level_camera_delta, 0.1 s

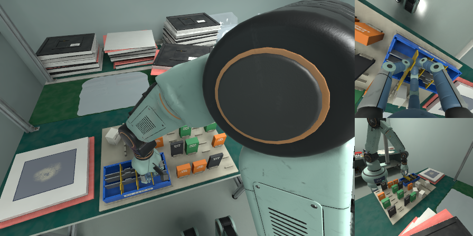R -99 587 230, 1 100 -7, -96 -1 -27, 0, tips 0 -10 147, 7 4 146, -5 5 146. Base. Camera 1437, 0 75 66, 100 0 0

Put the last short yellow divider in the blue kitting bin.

R498503501504503494499t500513493i491490493m512492491 B500500500
